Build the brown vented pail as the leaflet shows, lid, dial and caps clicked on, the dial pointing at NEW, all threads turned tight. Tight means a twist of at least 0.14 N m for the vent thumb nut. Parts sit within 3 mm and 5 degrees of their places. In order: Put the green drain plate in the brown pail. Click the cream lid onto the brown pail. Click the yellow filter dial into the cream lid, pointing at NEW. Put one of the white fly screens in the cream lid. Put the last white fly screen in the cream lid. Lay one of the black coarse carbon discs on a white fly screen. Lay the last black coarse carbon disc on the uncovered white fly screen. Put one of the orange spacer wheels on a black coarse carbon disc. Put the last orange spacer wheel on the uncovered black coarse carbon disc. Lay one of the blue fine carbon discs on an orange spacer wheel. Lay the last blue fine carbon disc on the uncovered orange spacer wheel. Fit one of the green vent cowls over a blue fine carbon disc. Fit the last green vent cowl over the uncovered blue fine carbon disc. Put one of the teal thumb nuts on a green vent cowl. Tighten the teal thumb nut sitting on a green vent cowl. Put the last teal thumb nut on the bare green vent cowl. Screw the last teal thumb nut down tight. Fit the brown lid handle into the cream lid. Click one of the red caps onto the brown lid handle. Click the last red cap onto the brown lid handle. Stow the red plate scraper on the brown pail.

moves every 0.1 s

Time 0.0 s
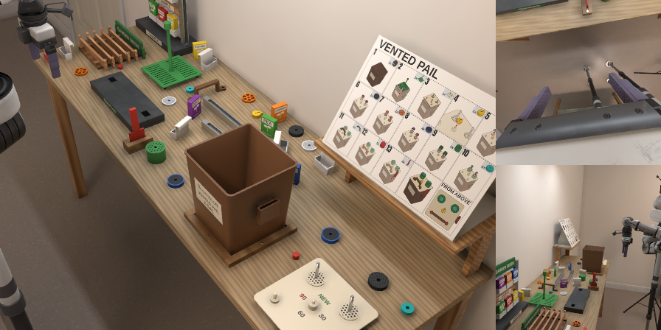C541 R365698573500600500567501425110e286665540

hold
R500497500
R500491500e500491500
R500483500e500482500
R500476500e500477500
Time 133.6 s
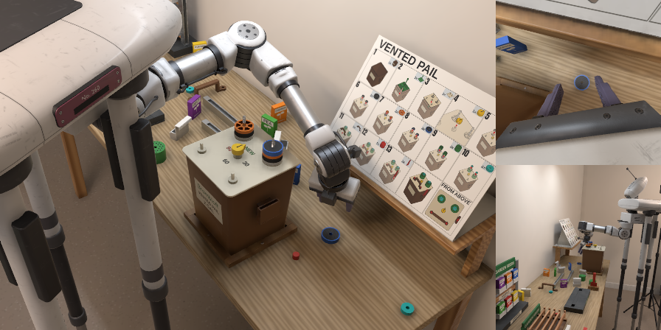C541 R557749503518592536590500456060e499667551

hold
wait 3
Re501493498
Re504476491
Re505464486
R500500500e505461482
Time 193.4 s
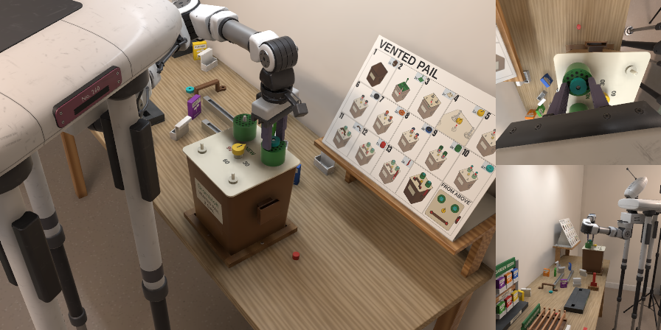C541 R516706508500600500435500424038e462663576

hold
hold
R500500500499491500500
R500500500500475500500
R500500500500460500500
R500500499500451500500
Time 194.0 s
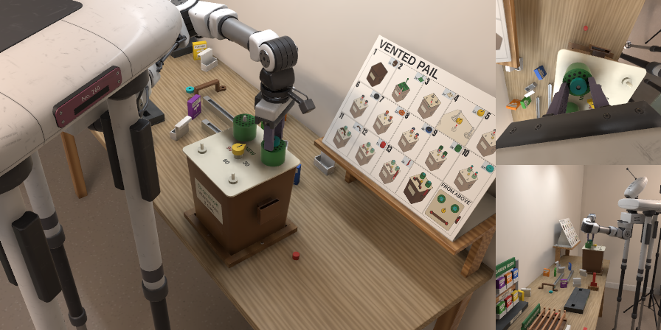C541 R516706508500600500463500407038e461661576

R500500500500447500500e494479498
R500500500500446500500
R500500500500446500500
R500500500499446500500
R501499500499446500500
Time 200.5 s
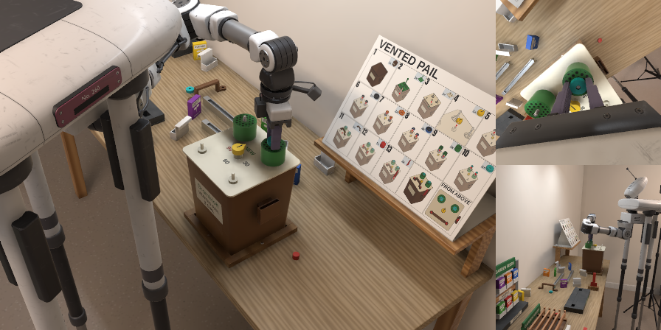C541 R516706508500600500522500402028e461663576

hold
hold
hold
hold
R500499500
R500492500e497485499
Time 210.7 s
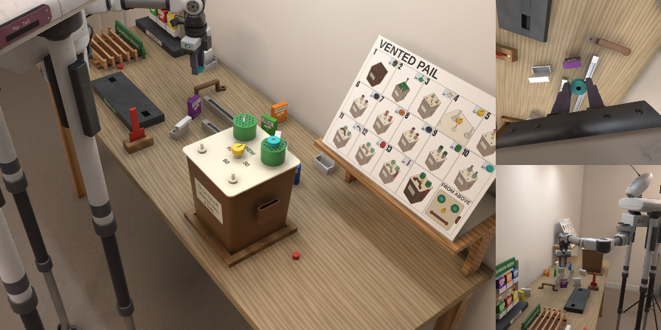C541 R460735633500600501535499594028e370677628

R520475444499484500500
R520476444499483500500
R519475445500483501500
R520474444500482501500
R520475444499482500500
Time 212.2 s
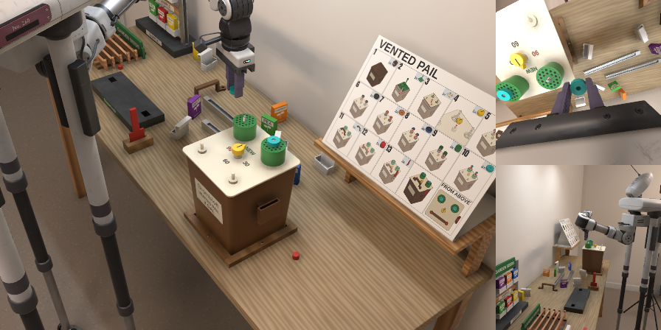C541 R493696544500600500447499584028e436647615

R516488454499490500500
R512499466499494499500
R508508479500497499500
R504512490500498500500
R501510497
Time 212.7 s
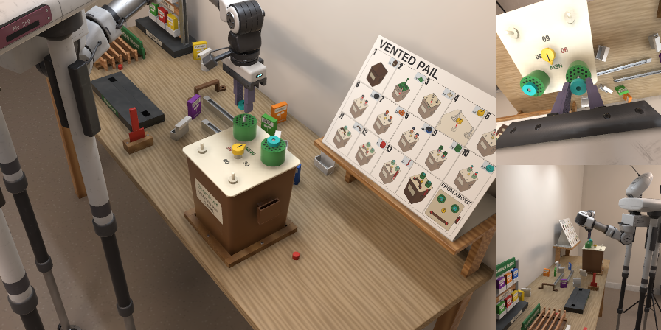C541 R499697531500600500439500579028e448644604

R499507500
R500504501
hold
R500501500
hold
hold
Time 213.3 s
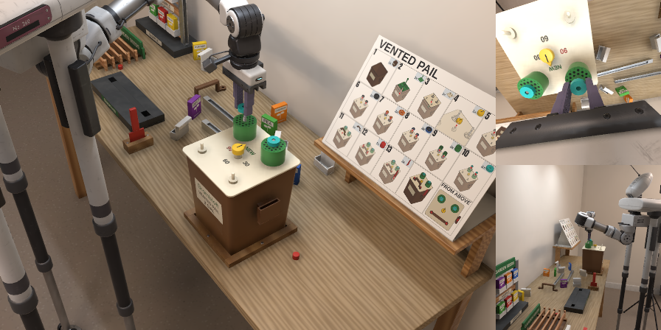C541 R498699531500600500439500579028e449645605

hold
R501505501
R502510501
R502510501
R501507501
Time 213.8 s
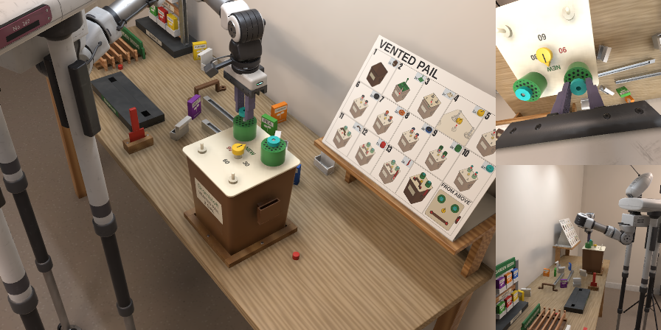C541 R499702531500600500439500579028e449646605

R500506500
R499506500
R500506500
R500505500
hold
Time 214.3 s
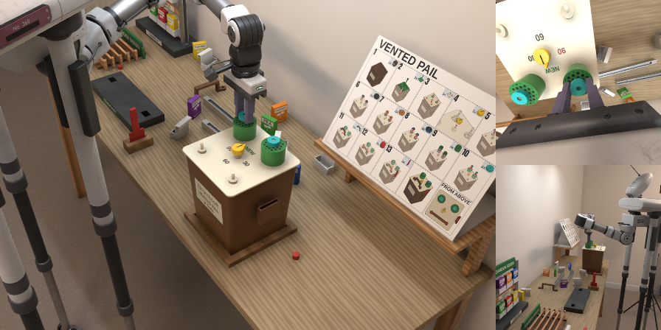C541 R499705531500600500439500579028e449647605

hold
R500502500500518500500
R500502500500538500500
R500502500500550500500
R500502500500556500500e504519503
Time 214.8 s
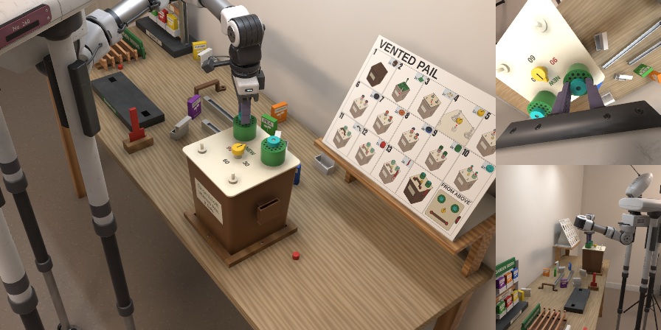C541 R499705531500600500491500600028e450650605

R500502500499559500500
R500502500499560500500
R500502499500560500500
R500502499500560500500
R499502499499560500500
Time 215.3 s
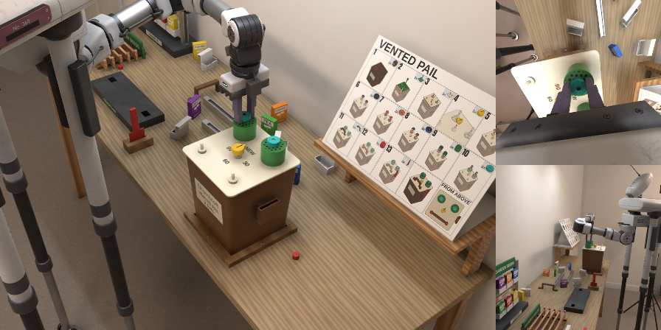C541 R499705531500600501584500554028e452658606

R499502499500560500500
R499502499500560500500e500501500
R499502499499560500500
R499502499500559500500
R499502499500560500500
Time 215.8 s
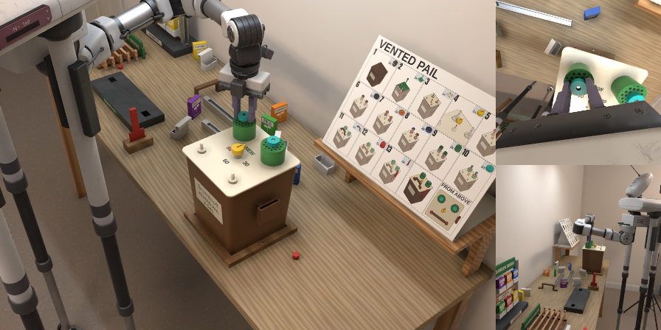C541 R499705531501600501586500450028e453661606

R499502500500560500500e498495501
R499502500500560500500e498492500
R499502500500560500500
R499502500500560500500
R499502500500560500500e499496500
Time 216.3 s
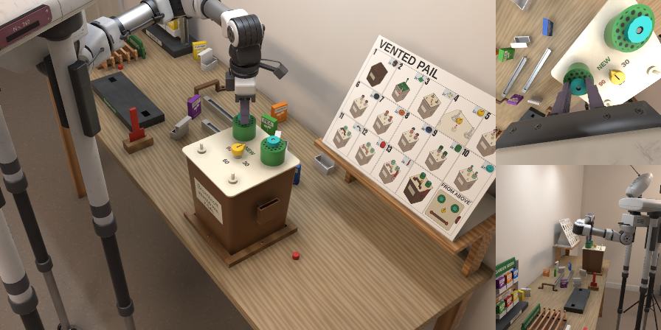C541 R499705531501600500494500400028e453662606

R500502500500556500500
R500502500500540500500
R500502501500523500500
R500502501500514500500
R500502501500512500500
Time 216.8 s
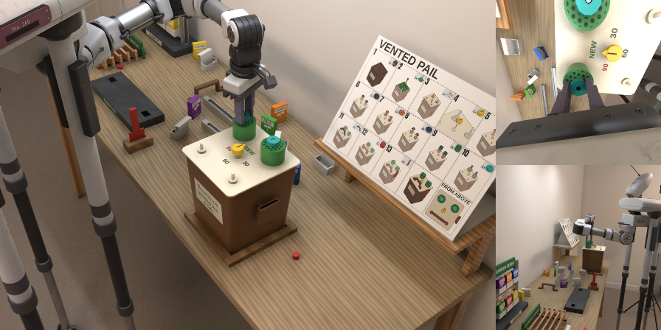C541 R499705531501600500443500418028e453662606

R500502501500512500500
R500502501500511500500
R500502501500507500500
R500502501500503500500
hold
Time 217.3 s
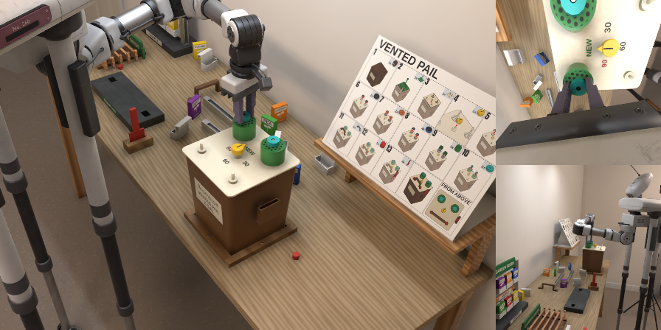C541 R499705531501600500432500426028e453662606

hold
R500500500
hold
hold
hold
R500500500500500500510
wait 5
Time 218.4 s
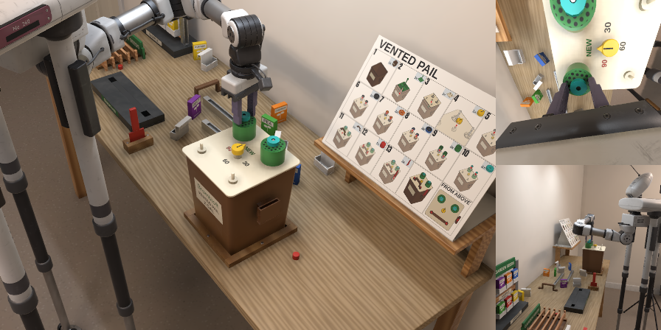C541 R499705531500600500432500426038e453662606

R500501500500493500500
R500502501500477500500
R500502501500462500500
R500501501500451500500
R500500501500445500500
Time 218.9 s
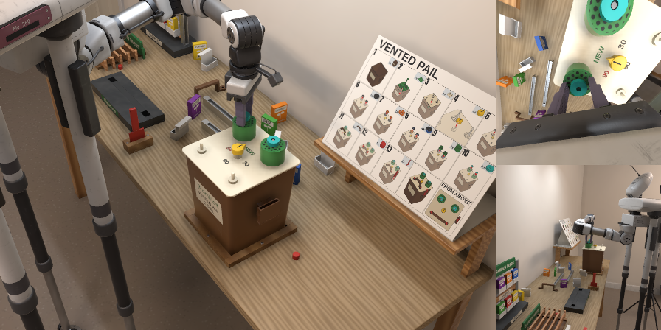C541 R499706531501600500477500403038e452660606

R500500500500443500500
R500500500499443500500
R500500501499443500500
R500499501500443500500
R500500500500443501500
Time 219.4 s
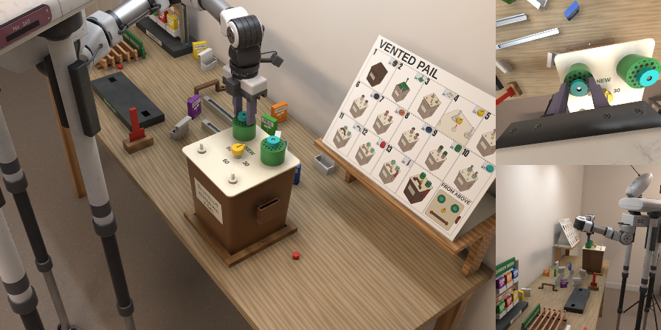C541 R499706532501600500573500432038e450652606

R500500500500443501500
R500500500500443500500
R499500500500443500500
R499500499499443500500
R500500500500443500500e498496500
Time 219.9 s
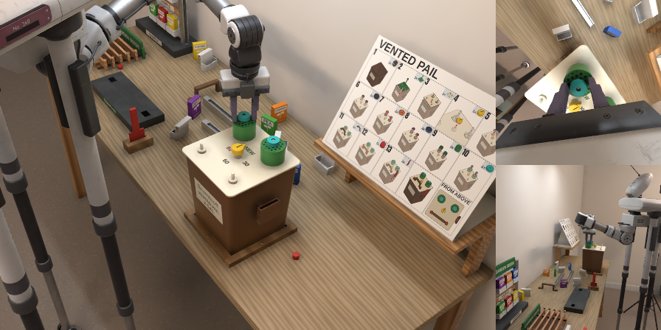C541 R499706531500600500595500531038e448643605

R500500500500444500500e501504501
R500500500500444500500
R500500500500443500500e500500500
R500499499500443500500e500501500
R500500499500443500500e501501500
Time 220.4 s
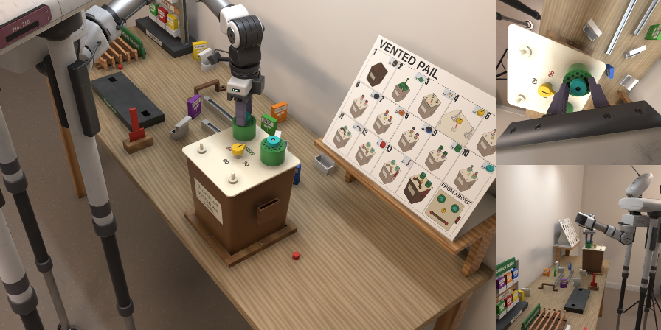C541 R499706531500600500520500598038e448644605

R500500500500443500500e501501500
R500500500500443500500e500500500
R500500500500443500500e501505501
R500500500500443501500
R500500500500447501500e499497500
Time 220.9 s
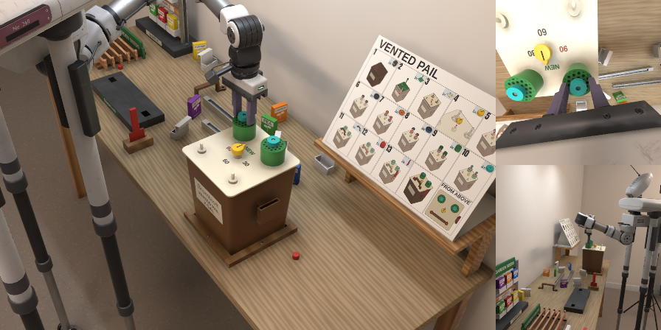C541 R499706531500600500424500565038e448644605

R500500500500455500500e501504501
R500500500500468500462
R500500501500484500500
R500500500500495500500
hold
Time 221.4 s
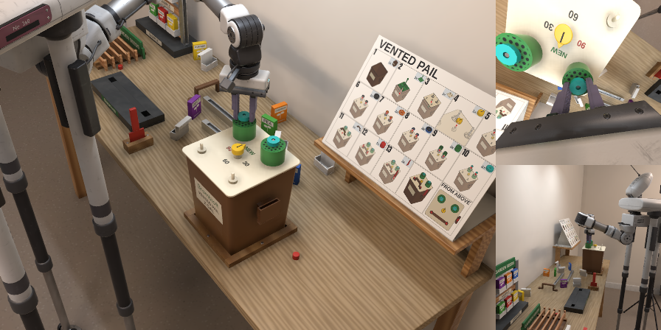C541 R499706531500600500402500522028e448644605

hold
hold
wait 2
R500500500500518500500
R500500500500536500500e504514502
R500500500500548500500
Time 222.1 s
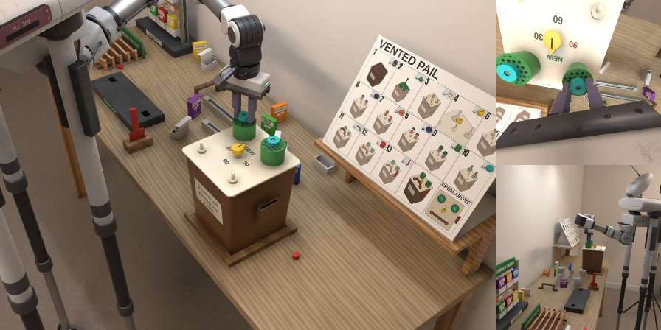C541 R499706531500600500416500554028e449646605

R500500499500554500500
R500500500500557500500
R499500500500557500500
R499500500500557499500
R499501500500557499500e503517502
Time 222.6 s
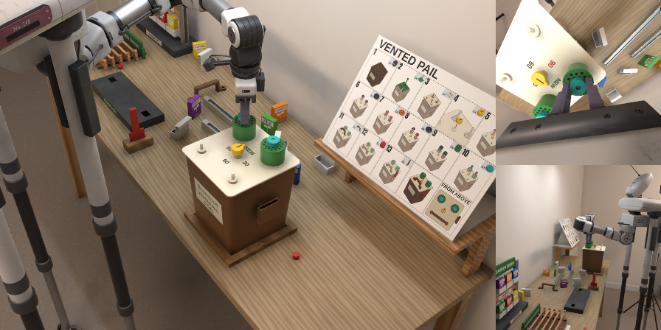C541 R499706531500600500505500600028e451654606

R499501500500557500500
R499501501500557500500
R499501501500557500500
R500501501500557500500
R500501501500557500500e501505500
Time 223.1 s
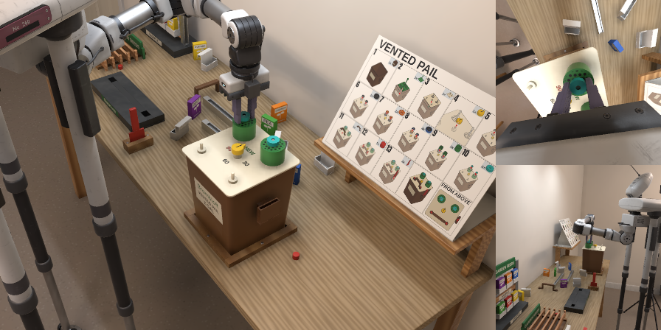C541 R499706531500600500590500545028e453661606

R500501501500557500500e499496500
R500501501500557500500
R500501502500557500500
R501501502500557500500e499503502
R501500501500556500500e498494501
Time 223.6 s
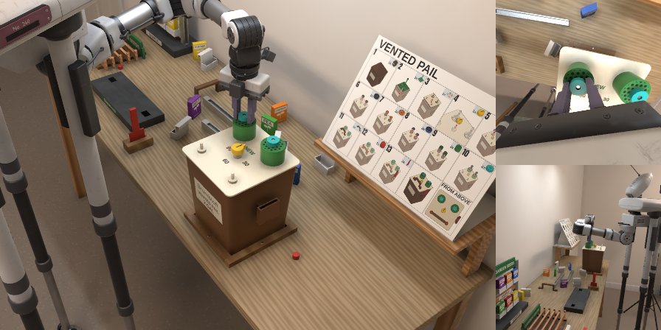C541 R499706531500600500583500444028e453662606

R501501501500556499500
R501501501500557499500
R501501501500557500500e501505500
R501501501499557500500e498492500
R501501500499557499500
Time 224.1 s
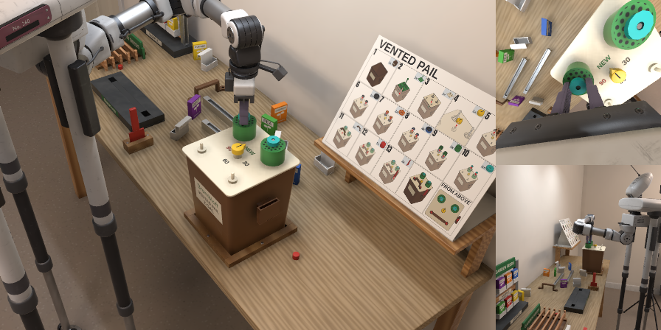C541 R499706531500600500491500400028e452661606

R501501500500555500500
R501500500500548500500
R501500500499537500500
R501500500499521500500
hold
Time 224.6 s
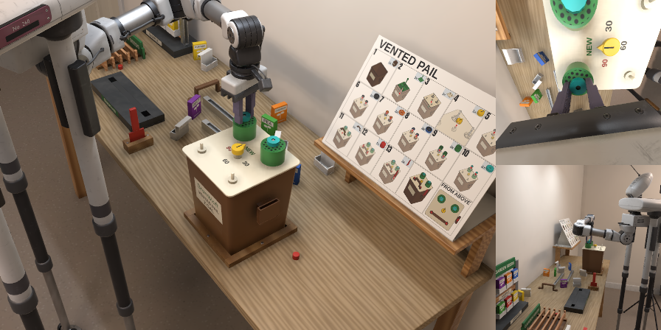C541 R499706531500600500432500427028e453663606

hold
hold
R500500499499500500510
hold
hold
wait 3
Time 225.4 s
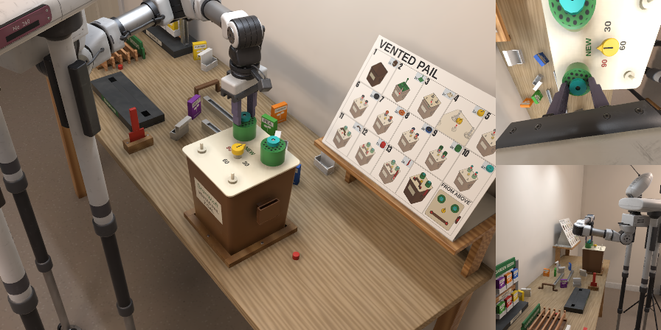C541 R499706531500600500432500427038e453664606

R500500501500490500500
R500500501500473500500
R500500500500458500500
R500500500500449500500
R500501500500445500500
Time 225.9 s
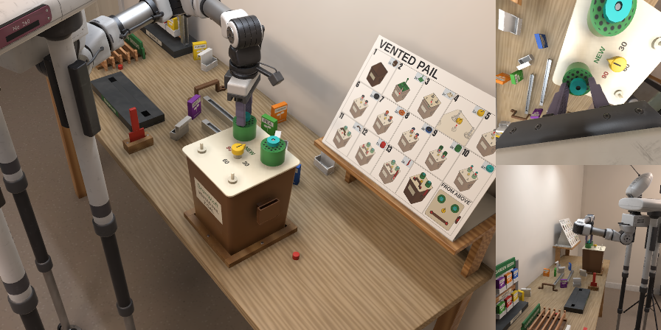C541 R499706531501600500481500402038e452660606

R500500500500443501500
R500500500500443501500
R501500501500443500500
R500500500500443500500
R500500500500443500500
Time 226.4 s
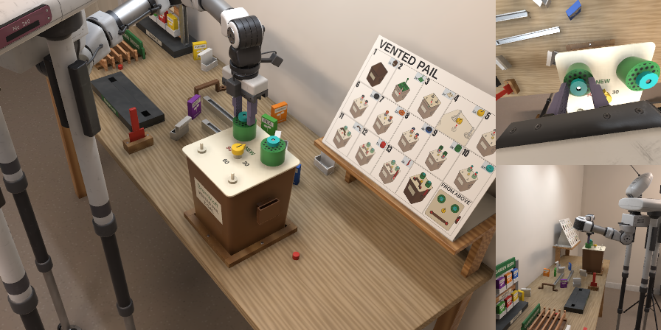C541 R499706531500600500576500435038e450653606

R500500500500443500500
R500500500500443500500
R500500500500443500500e497487498
R500500500500443500500
R500500500500444500500e496489499
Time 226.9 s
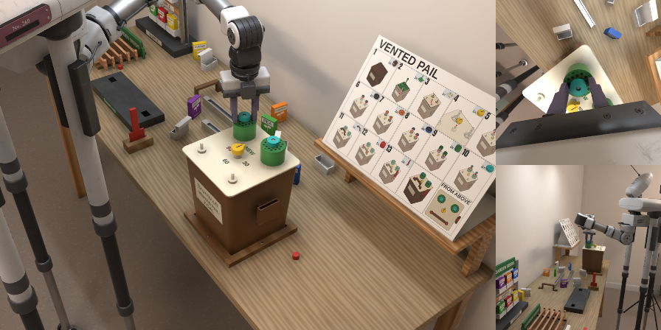C541 R499706531500600501594500535038e449645605

R500500500500444500500e500501500
R500499500500443500500
R500500500500443500500e500500500
R500500500500443500500e500502501
R500500500500443500500
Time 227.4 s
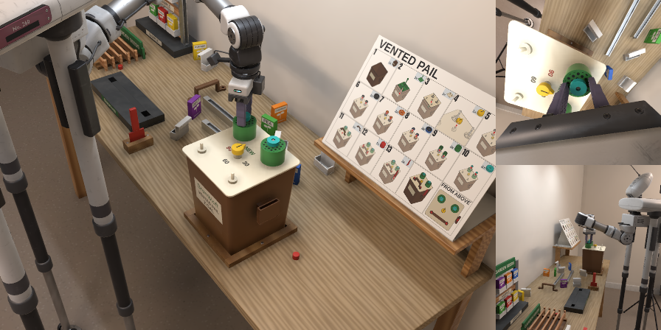C541 R499706531500600500516500599038e448644605

R500500500500443500500e500502501
R499500500500443500500
R500500500500443500500e500502501
R500500500500443500500e501503501
R500500499500448500500
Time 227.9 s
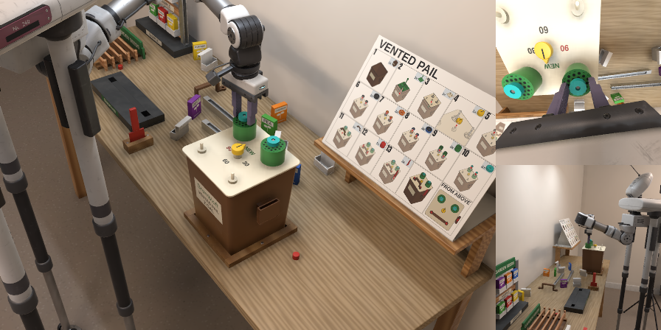C541 R499706531500600500421500562038e448644605

R500500500500457501500
R500500500500471500462
R500500500500487500500
hold
hold
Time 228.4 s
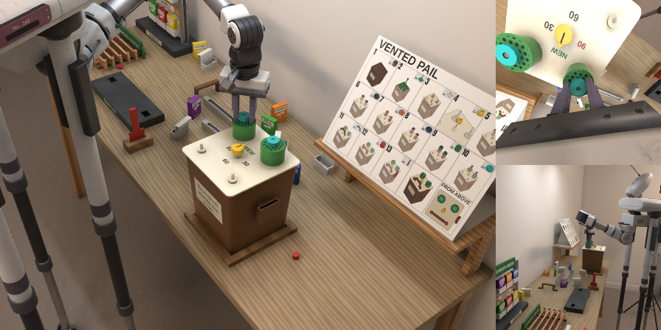C541 R499706531500600500402500522028e447640604

hold
hold
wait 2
R500500500500518500500
R500500500500536500500e503514504
R500500500500548500500
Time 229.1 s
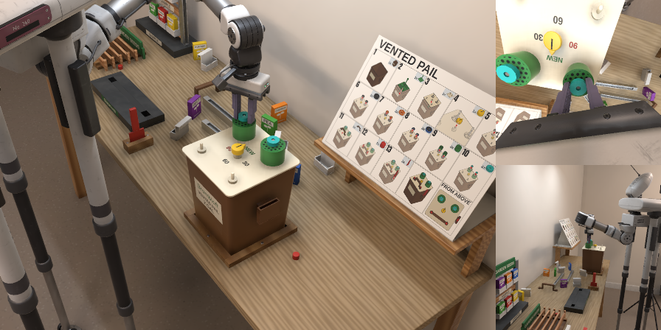C541 R499706531500600500416500554028e448643604

R500500500500554500500
R500500500500556500500
R500500500500557500500
R500500500500557500500e504518503
R500500500500557500500
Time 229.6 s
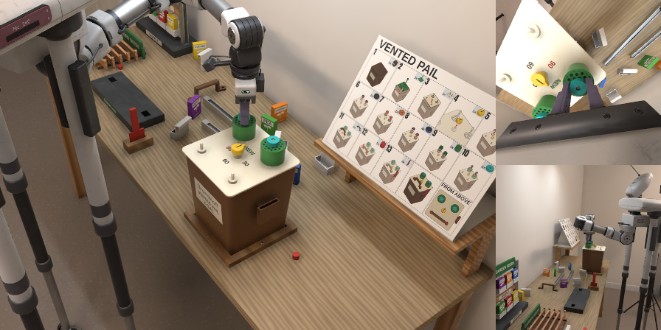C541 R499706531500600501505499600028e450652606

R500500500500557500500
R500500500500557500500
R500500500500557500500
R500500500500557500500
R500500500500557500500
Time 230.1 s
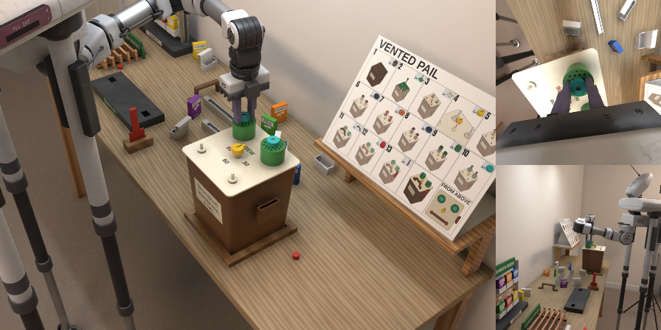C541 R499706531500600501589499545028e452659606

R500500500500557500500e502516502
R500500500500557500500e499502502
R500500500500557500500e497493502
R500500500500557500500
R500500500500557500500
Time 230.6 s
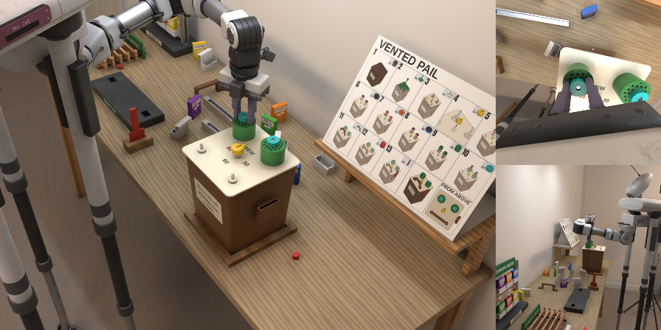C541 R499706531501600501583500444028e452661606

R500500500499557500500
R500500500500557500500e498495501
R500500500500557500500
R500500500500557500500
R500500500500557500500
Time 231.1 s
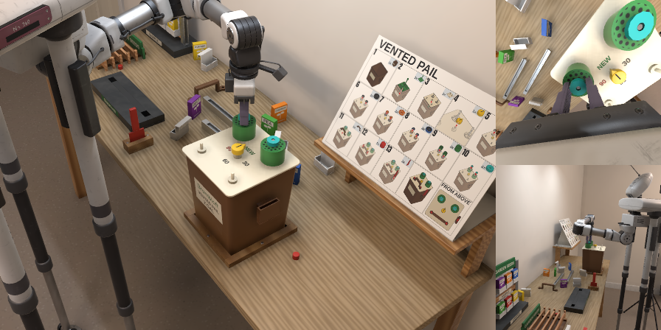C541 R499706531501600500492500400028e453662606

R500500500499556500500
R500500500500548500500
R500500500500537500500
R500500500499521500500
hold
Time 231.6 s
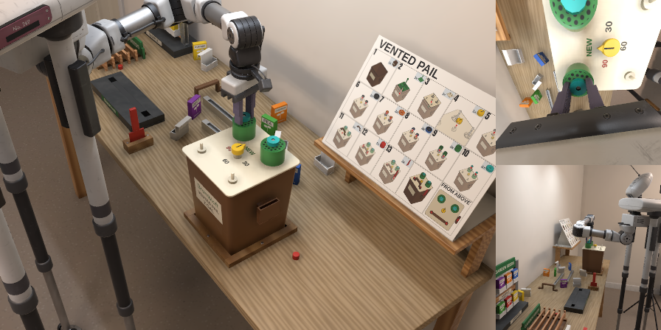C541 R499706531500600500432500427028e453666606

hold
hold
R500500500500500500510
hold
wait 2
R500500500500490500500
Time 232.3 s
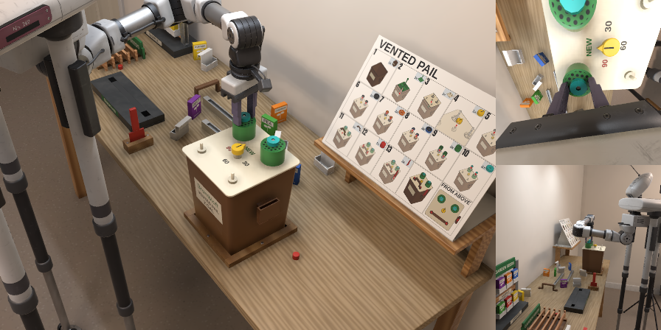C541 R499706531500600500432500427038e453666606

R500500500500474500500
R500500500500460500500
R500500500500450500500
R500500500500446500500
R500500500500444500500
